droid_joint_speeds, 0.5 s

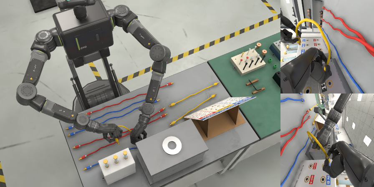R joints 91 36 -113 86 -4 3 46, 614 -63 159, 70 19 -69, -1 97 26, 4, tips 17 33 107, 19 59 108, 6 45 63, -10 43 56, -22 41 51. L joints 88 20 -126 67 25 2 18, 654 55 60, 71 1 -70, -1 100 0, 0, tips 18 -36 106, 19 -54 108, 7 -44 63, -10 -42 56, -22 -42 51. Torso joints 342. Base. Camera 1212 -183 1745, -45 19 -87, 41 91 -1

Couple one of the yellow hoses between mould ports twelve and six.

[0.00, 0.00, 0.00, -0.01, 0.00, 0.00, 0.00, 1.00, 0.000, 0.000, 0.000, 0.000, 0.000, 0.000, 0.000, 0.000, 0.000, 0.000, 0.000, 0.000, 0.000, 0.000, 0.000, 0.05, 0.08, 0.04, 0.15, 0.00, -0.07, 0.00, 0.86, -0.004, 0.033, 0.008, -0.007, -0.043, 0.008, 0.000, 0.001, 0.017, 0.000, 0.002, 0.014, 0.001, 0.006, 0.015, 0.000, -0.001, 0.000, 0.001]
